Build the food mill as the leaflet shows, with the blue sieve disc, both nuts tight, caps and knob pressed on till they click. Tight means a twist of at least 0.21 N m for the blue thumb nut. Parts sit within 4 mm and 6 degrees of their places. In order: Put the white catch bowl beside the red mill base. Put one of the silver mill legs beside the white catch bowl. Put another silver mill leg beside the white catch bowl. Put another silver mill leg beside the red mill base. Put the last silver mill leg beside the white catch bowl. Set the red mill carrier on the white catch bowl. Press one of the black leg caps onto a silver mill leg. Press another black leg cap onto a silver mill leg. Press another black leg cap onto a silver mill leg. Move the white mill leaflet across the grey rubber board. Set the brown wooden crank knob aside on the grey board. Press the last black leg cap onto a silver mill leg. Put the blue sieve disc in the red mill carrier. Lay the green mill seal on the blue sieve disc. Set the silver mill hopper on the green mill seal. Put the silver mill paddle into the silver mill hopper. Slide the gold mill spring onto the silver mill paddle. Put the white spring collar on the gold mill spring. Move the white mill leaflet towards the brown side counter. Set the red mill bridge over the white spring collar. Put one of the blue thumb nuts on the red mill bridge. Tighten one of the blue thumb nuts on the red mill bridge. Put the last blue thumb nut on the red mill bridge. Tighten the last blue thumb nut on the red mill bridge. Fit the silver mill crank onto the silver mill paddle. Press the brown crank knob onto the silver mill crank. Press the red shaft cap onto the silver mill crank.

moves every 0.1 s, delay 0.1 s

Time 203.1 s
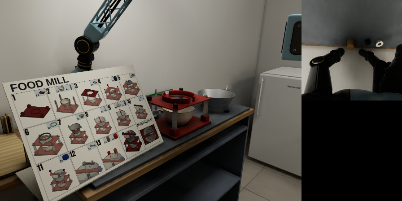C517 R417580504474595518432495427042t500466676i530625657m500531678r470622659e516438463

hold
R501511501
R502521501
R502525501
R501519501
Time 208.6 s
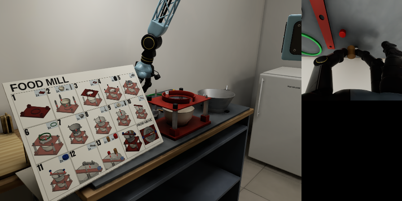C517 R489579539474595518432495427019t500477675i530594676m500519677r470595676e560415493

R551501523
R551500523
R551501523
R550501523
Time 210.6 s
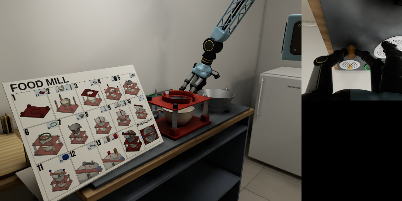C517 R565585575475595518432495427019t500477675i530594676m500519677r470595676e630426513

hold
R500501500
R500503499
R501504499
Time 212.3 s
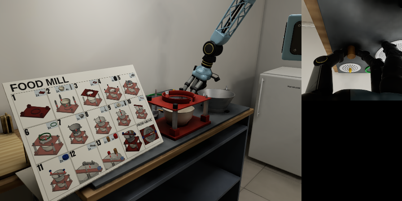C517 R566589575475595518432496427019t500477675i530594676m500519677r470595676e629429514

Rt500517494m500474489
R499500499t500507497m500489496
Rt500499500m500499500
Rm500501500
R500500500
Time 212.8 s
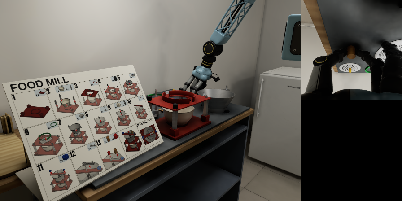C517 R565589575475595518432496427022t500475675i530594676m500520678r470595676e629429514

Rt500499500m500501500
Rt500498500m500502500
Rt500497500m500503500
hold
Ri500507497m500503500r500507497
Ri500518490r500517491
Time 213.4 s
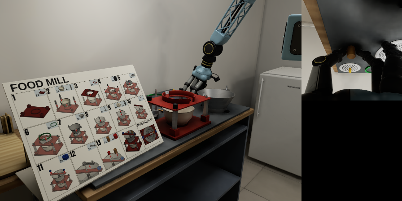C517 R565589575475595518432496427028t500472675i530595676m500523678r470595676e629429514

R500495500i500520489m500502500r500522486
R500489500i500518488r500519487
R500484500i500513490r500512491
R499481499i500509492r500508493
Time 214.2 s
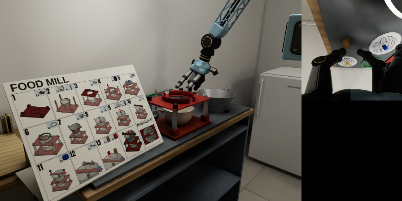C517 R557579571474595518433496426031t500472675i530625657m500526678r470624657e622419511

R451500476500496500500
R451501475500496500500
R451501474500496499500
R450501475500496500500
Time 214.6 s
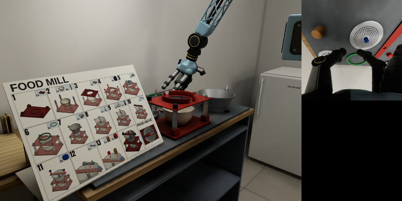C517 R539579561473595516437496422031t500472675i530625657m500526678r470624657e608417510

R450501476500496500500
R451501476499496500500
R450500475500496500500
R451501475500496500500
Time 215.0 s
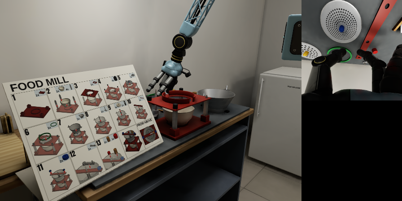C517 R515579549472595514443495418031t500472675i530625657m500526678r470624657e585416505

R451501475500496500500
R452502476500496500500
R451501476500496500500
R450501475500496500500
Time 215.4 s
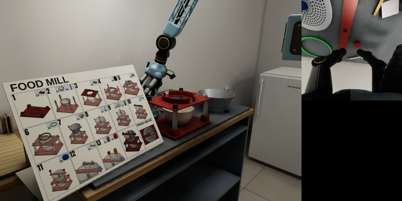C517 R494580538472595512448495415031t500472675i530625657m500526678r470624657e568418499

R450501475500496500500
R451502475500496500500
R451501476500496501500
R451501476500496501500
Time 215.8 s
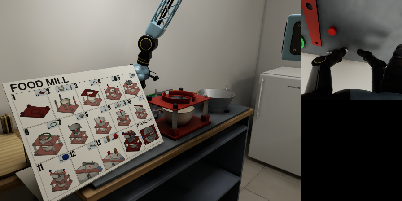C517 R476581528472595510452495412031t500472675i530625657m500526678r470624657e558421495

R452501475500496500500
R451501475501496500500
R451501475501496501500
R451501475500497501500
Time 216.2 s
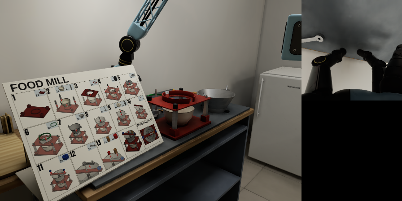C517 R455581517471595509458495410031t500472675i530625657m500526678r470624657e545426489

R452501476500497500500
R451501476500496500500
R450501475500496501500
R452501475500496501500
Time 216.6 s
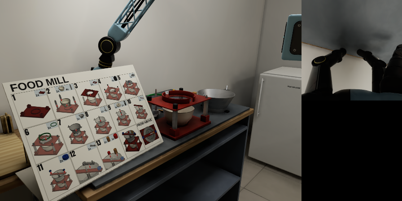C517 R433582505470595507463495407031t500472675i530625657m500526678r470624657e534434482

R455501477501496501500
R458501479501497501500
R468503484500498500500
R480504490500498500500
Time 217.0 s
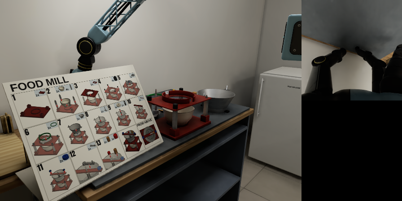C517 R412583494470595505468495405031t500472675i530625657m500526678r470624657e522447473

R490504495
R496502498
hold
hold
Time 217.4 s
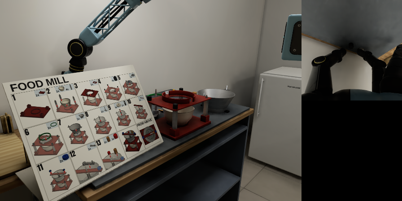C517 R408584492470595505469495405031t500472675i530625657m500526678r470624657e520449472

hold
hold
hold
R500507501
R499513501
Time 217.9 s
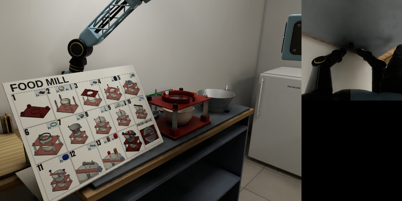C517 R408584492470595505469495405031t500472675i530625657m500526678r470624657e520450472

R499516501
R499513500
R500508500
R500502500
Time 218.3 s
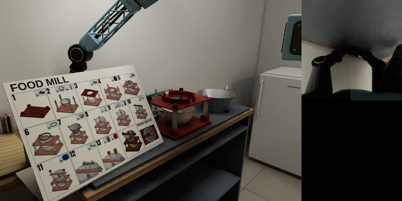C517 R407590492470595505469495405030t500472675i530625657m500526678r470624657e519455472

Rt500500501
hold
Rm500498500
R501500499t500503500m500495500
Rt500505500
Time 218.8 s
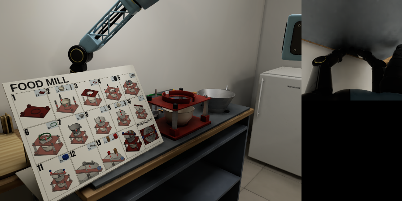C517 R408590492470595505469495405028t500472676i530625657m500524678r470624657e519454472

Rm500495500
R500500499t500505500m500495500
Rt500505500m500495500
Rt500505500m500495500
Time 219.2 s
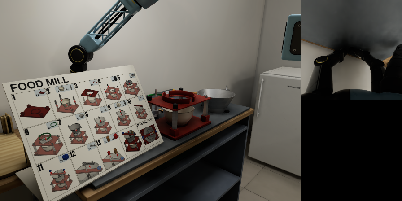C517 R408590492470595505469495405017t500477676i530625657m500518678r470624657e519454472

Rt500505500m500495500
Rt500501499m500498499
Rt500504498i500498502m500493497r500497503
Rt500507497i500494505m500488495r500493506
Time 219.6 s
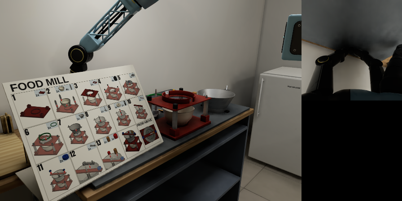C517 R408590492470595505469495405014t500479676i530625657m500516678r470624657e519454472

Rt500506498i500491508m500491497r500493506
Rt500503499i500492507m500495498r500492506
R500499500i500492506r500492506
R500496500i500496503r500492506
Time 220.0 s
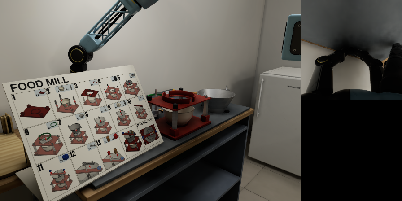C517 R408590492470595505469495405014t500479676i530615665m500516678r470615665e519454472

R500490500r500492505
R501480500
R504471501500501500500r500495503
R512462502500505500500
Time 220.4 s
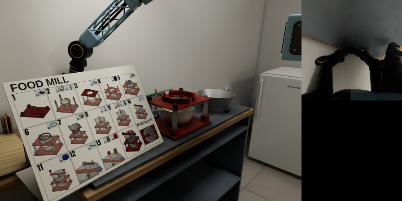C517 R408582492469595505469495405014t500479676i530610669m500516678r470607670e521447472

R522458504500509500500t500504499
R534462506500513500500r500498501
R544471507499517500500i500502499m500493497r500497502
R549481508499520499500t500505498i500500499m500492497r500494503
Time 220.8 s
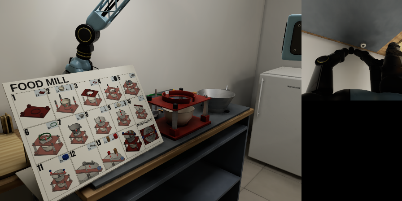C517 R422567495470595511451495413013t500479676i530611669m500516678r470604672e527423469

R552488507500521499500t500506498i500499501m500490497r500494503
R553492506500521499500t500507497i500497502m500490496r500495503
R553492505500522499500t500508497i500493504m500488495r500495502
R553492505500522499500i500496503
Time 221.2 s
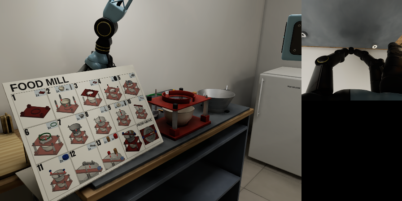C517 R442563498474595519429494430013t500479675i530609669m500515678r470599675e529410462

R553493504500522499500i500496502r500497501
R554493502499522498500i500497501
R554492500499522498500i500501499
R553492498500522499500
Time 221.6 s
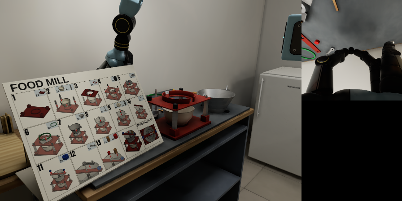C517 R468559500483595526408494460012t500480675i530599676m500515677r470595676e530395447

R552493496500522499500
R552493494500522499500
R553493493500522498500
R552492491500522498500
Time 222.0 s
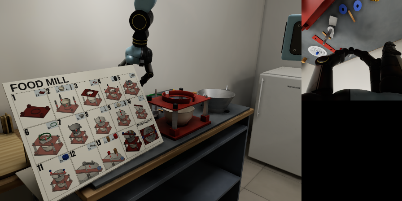C517 R492555498492595530400494492012t500480675i530603674m500515677r470595676e531387436

R552493489500522499500
R552493488500522499500
R551493486500522499500
R550493484500522498500
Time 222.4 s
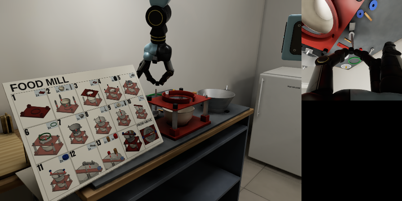C517 R514552494502595531403494525012t500480675i530603674m500515677r470595676e533381428

R550493483500522498500
R550493481499522499500
R550493480499522499500
R550494481500521499500
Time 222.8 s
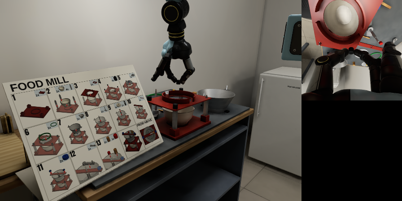C517 R537549486512595528417494556012t500480675i530603674m500515677r470595676e536376422

R548497480500521499500
R544502481499519499500
R538508484499516499500
R524514490500511499500
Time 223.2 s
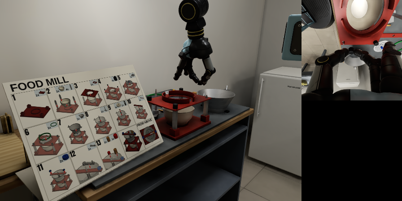C517 R556549478520595523436495577012t500480675i530603674m500515677r470595676e538375422

R511516495500505499500
R504512498
R501505500t500506498m500492497r500499500
Rt500503499i500506496m500496499r500502499
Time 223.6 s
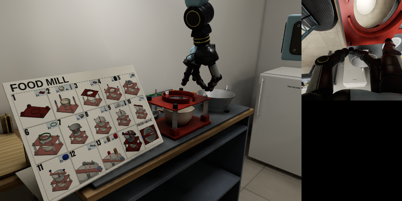C517 R559554477521595522439495579012t500479675i530603674m500515677r470595676e534379425

Ri500508495r500505498
Ri500509494m500495498r500507497
Ri500508494m500494498r500507497
hold
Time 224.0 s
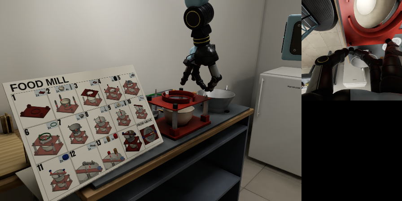C517 R559554477522595522439495579013t500479675i530608670m500516678r470600674e534379425

R500500500500501500500
Ri500506496r500502499
hold
hold
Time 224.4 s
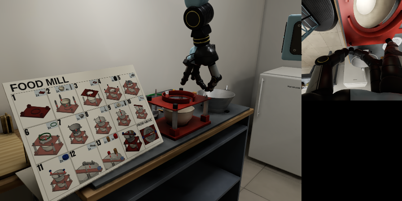C517 R559554477522595522440495580013t500479675i530611669m500516678r470604672e534379425

R500501499
R500503498
R500504498
R500504499
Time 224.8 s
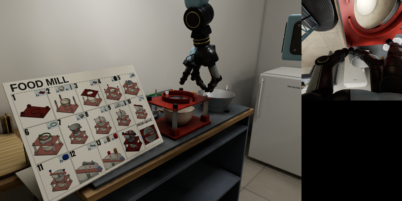C517 R559555476522595522440495580013t500479675i530613667m500516678r470604672e533380425

R500504500
R500505500
R500505500
R500505500
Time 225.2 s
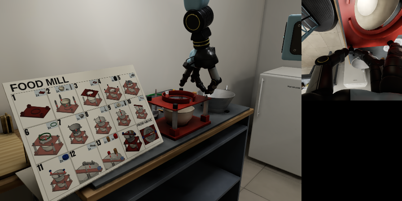C517 R559557476522595522440495580013t500479675i530613666m500516678r470604672e532382426

R500505500
R500506500
R500506501
R500505500
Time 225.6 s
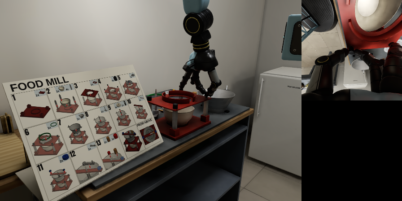C517 R559560477522595522440495580013t500479675i530613666m500516678r470604672e530384428

R500505500
R500505500
R500505500
R500505500m500493497
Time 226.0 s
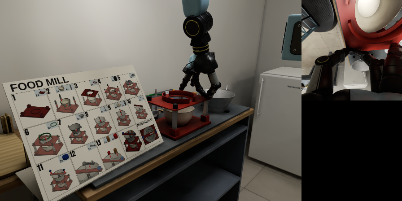C517 R559562476522595522440495580013t500480675i530613666m500516678r470604672e529386429

R500499500t500505499i500499501m500491497r500498501
Ri500497502r500497501
Ri500496502r500496502
Ri500497502r500495502
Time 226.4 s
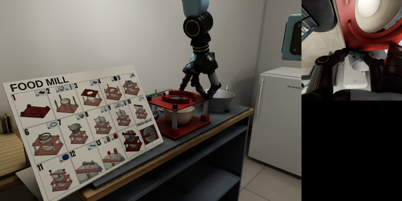C517 R559562476522595522440495580013t500479676i530610669m500516678r470601673e529386429

Ri500495503r500495502
Ri500493504
Rt500503499i500497502m500495498r500499501
Rt500501500i500503498m500499500r500502499
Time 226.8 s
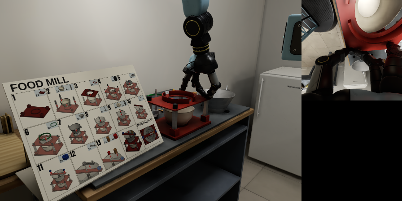C517 R559562476522595522440495580013t500479676i530605672m500516678r470597675e529386429

Rt500499500i500505497m500501500r500503499
hold
Rt500499500m500501500
Rt500498500
Rt500495500m500504500
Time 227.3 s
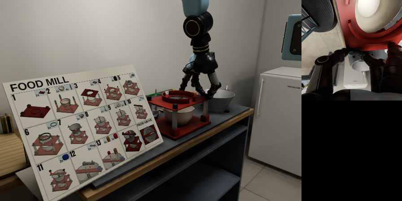C517 R559561476522595522440495580016t500478676i530609669m500518678r470600674e529386429

Rt500493500i500507495m500508500r500511494
Rt500495500i500511492r500516490
Ri500512491r500516489
Ri500509493r500513490
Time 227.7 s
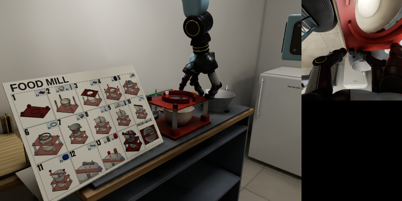C517 R559562476522595522440495580029t500472676i530617664m500525678r470611667e529386429

Ri500505495r500510492
R500495500i500503497r500507494
R500484501i500504496
R498478509499499501500i500505496r500502498
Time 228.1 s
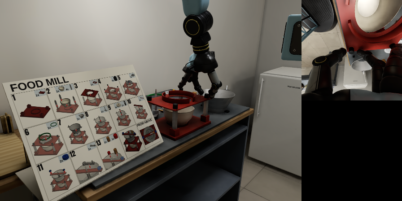C517 R559560477522595522440495580031t500472676i530620661m500526678r470623658e530385428

R493485527498498503500
R489498543497497504500e521496536
R487509548497497504500e515507543
R486514547497497504500e514513548
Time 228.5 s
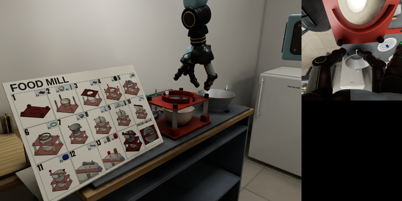C517 R554556491516597519437495578031t500472676i530625657m500526678r470624657e539381439

R487517546496497505500e515515549
R488519546496497505500e518517549
R487520546497497505500e522519550
R486520547497497505500
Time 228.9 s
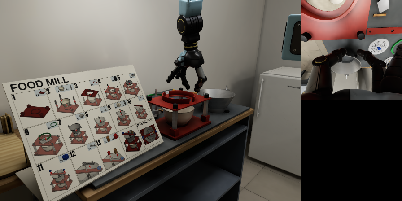C517 R548565511510599514434496575031t500472676i530625657m500526678r470624657e545389460

R486520548497497506500
R486520548497497506500
R487520548496497505500
R486520547496496505500
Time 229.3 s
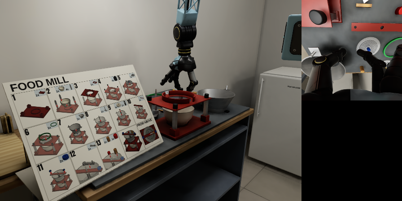C517 R541573532503600508431496572031t500472676i530625657m500526678r470624657e553400479

R487519543497497505500
R489516538498498505500
R492514527498498504500
R495512517
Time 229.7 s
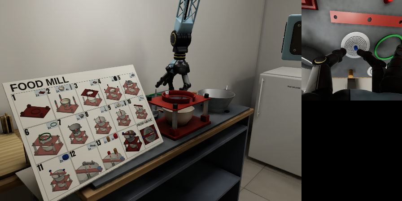C517 R536581548498600503428496569031t500472676i530625657m500526678r470624657e560412492

R497507509
hold
hold
hold
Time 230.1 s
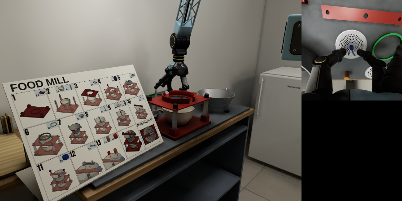C517 R535582550497600503428495569031t500472676i530625657m500526678r470624657e561414493

hold
hold
R500500500
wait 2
R500508500t500504500m500496500
R499516500t500503499i500499501m500495499r500500501
